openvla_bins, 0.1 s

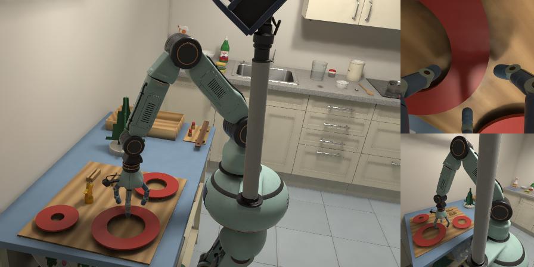R -254 259 1362, -10 91 39, -3 -40 92, 84, tips 0 -50 147, 43 25 147, -43 25 146. Base. Camera 869, 10 -90 -42

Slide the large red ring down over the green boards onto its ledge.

128 129 129 128 128 128 151 128 128 128 128 128 128 128 128 128 128 128 128
